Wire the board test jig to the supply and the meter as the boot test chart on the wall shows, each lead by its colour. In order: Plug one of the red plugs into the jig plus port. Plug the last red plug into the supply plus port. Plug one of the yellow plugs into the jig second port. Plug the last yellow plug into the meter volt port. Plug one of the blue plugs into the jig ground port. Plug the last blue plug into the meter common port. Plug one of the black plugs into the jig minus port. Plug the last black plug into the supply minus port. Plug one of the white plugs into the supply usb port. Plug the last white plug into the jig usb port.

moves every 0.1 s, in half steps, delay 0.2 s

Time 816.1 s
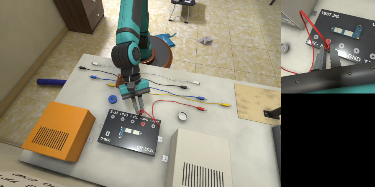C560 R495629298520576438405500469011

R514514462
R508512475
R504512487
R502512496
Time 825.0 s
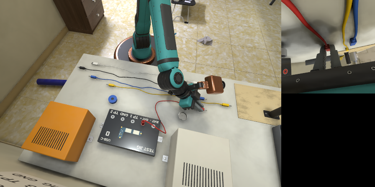C560 R568646310572563472537500593011

R499474502
R499450502
R500430496501510503500
R498424490503520508500
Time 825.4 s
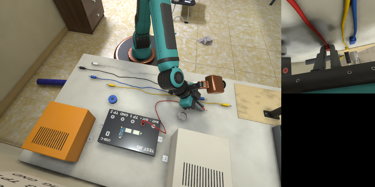C560 R568645310572563471537500593011

R499440484506532512500
R499464479506538514500
R500482478506542514500
R498488477509544513500
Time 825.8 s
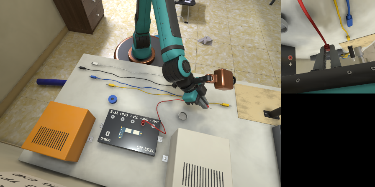C560 R568634308565567465548499588011

R499490479509546513500
R497490479510546511500
R499490479506546510500
R497488479505546507500
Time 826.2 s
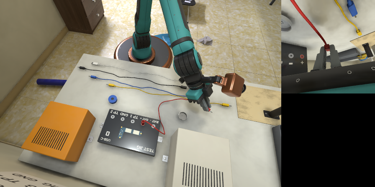C560 R568633304547575454571499570011

R499488479505548504500
R500486478501548503500
R500486478498548499500
R500486478496548500500
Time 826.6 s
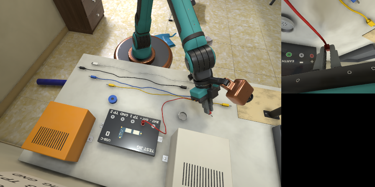C560 R568631300532578447586500552011

R500486478492548498500
R500486478489548499500
R497484479486546498500
R499484479483546498500
